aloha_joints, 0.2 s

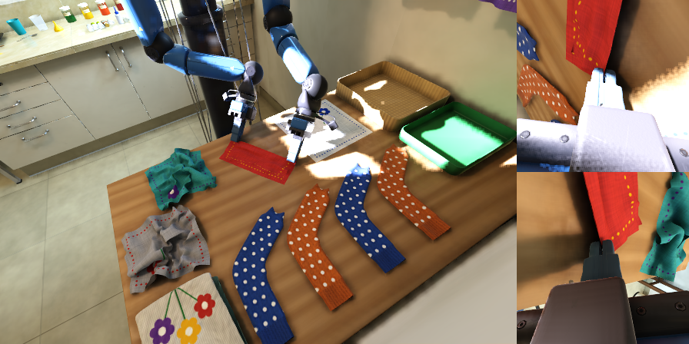R joints -53 -4 85 -40 -95 19, 362 -80 22, 39 -55 -74, 43 -61 67, 2. L joints -7 5 75 37 -55 -153, 541 46 21, 39 -55 -74, -42 61 -67, 2. Torso joints 770. Base. Camera 992 -231 601, -60 21 -77, 42 90 -8
[-0.126, 0.093, 1.311, 0.647, -0.966, -2.664, 0.02, -0.923, -0.064, 1.490, -0.698, -1.663, 0.329, 0.02, 0.770, 0.000, 0.000, 0.000]

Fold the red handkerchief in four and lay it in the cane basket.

[-0.129, 0.090, 1.317, 0.640, -0.962, -2.650, 0.25, -0.923, -0.065, 1.494, -0.698, -1.664, 0.327, 0.25, 0.770, 0.000, 0.000, 0.000]
